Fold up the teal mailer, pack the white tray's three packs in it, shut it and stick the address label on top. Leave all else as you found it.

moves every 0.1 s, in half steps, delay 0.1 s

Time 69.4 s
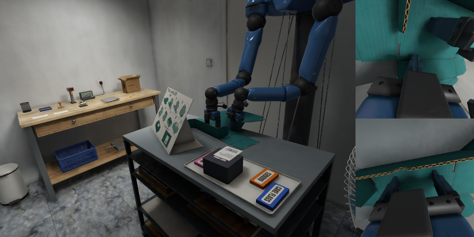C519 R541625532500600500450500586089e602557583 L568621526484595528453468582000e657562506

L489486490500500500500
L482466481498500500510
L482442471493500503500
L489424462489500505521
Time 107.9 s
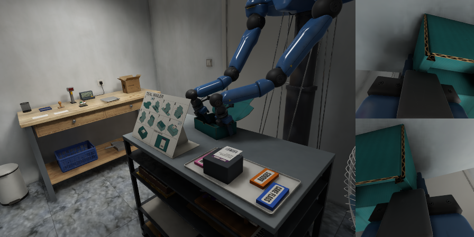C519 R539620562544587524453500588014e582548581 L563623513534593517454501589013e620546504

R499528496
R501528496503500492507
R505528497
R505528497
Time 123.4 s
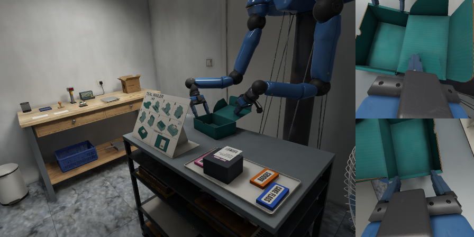C519 R530607559525584453412500453082e593556598 L577600535465573559587502549000e676563505

L508534513
L503520507
L498506500
L489486492
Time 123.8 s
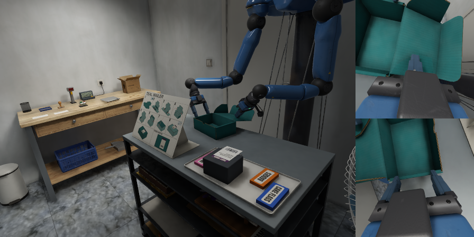C519 R530607559525584452412500453082e593556598 L579606538465574558587503549000e679563505

L480466485
L471444476
L467430465
L465430450500498498500
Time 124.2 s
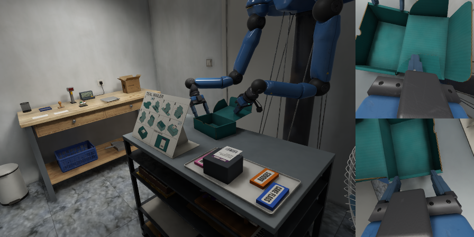C519 R530607559525584452412500453082e593556598 L576596534466574558587502549000e675563505

L464438438498494498513
L464462424497480495500
L462486412495466491532
L460508399494452489500
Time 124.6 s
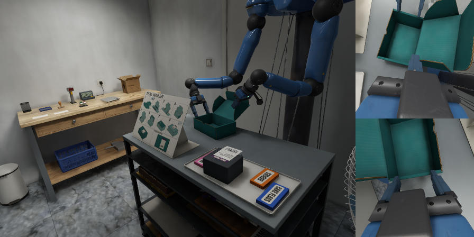C519 R530607559525584452412500453082e593556598 L569585519462576553581501558000e666563504

L461522389492442487540
L466524386492438487535
L472522387494440487536
L480522386494442489500
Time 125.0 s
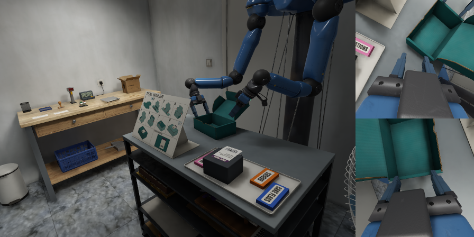C519 R530607559525584452412500453082e593556598 L562588494451582530550498587052e663563502

L491520383493442491500
L503516381495442491500
L514514377497444493500
L524512374499446496500
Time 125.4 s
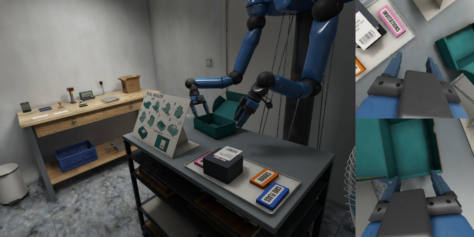C519 R530607559525584452412500453082e593556598 L562592468450586505508499600066e660562500

L534510374498446498500
L538506374498448500500
L540506376498450498500
L542510375498450498500
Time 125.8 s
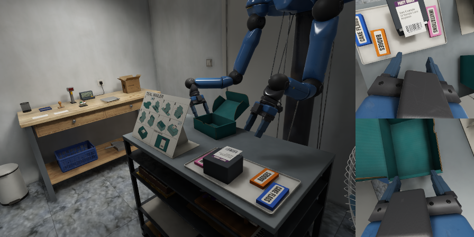C519 R530607559525584452412500453082e593556598 L571593441452587485469499595066e660562496

L539516380498452500500
L530534401498464500500
L518552428498478498500
L509556455498488498500
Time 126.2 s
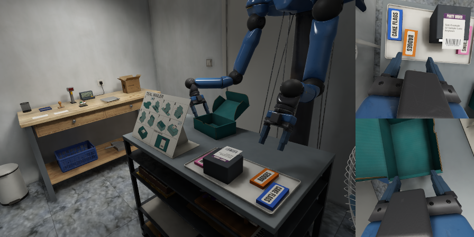C519 R530607559525584452412500453082e593556598 L579598417459587471442499581066e658561491

L502548474
L497530490
hold
hold
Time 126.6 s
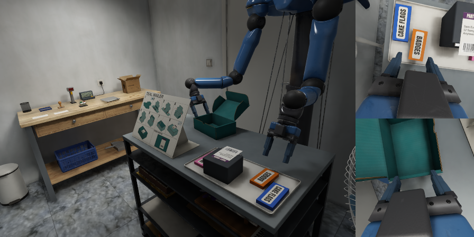C519 R530607559525584452412500453082e593556598 L580606412461587470439500579066e657560488

hold
L488512498
L479526495
L471538490
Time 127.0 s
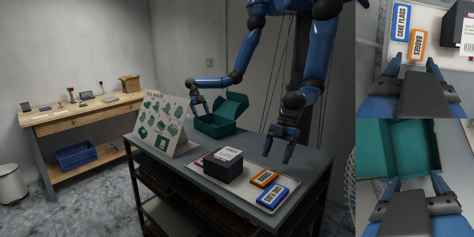C519 R530607559525584452412500453082e593556598 L579608412461587469439500579066e656560488

L467546489
L467544489
L473540490
L479534491
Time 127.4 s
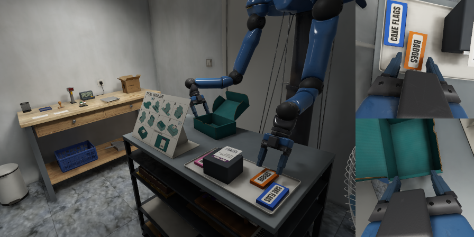C519 R530607559525584452412500453082e593556598 L573617409461587470439500579066e652558484

L483526491500500500497
L489514494
hold
L496502501500500500497
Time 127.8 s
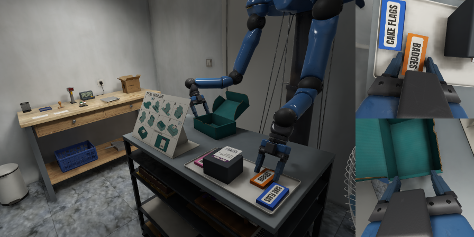C519 R530607559525584452412500453082e593556598 L571622408461587470439500579063e649557482

L496502501500500500497
L496502499500500500497
L496502499500500500497
L496502499500500498497
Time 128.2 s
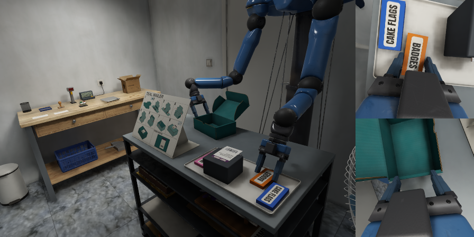C519 R530607559525584452412500453082e593556598 L571622408460587470439500579057e649557482

L496502499500500498497
L496502499500500500497
L496502499500500500497
hold
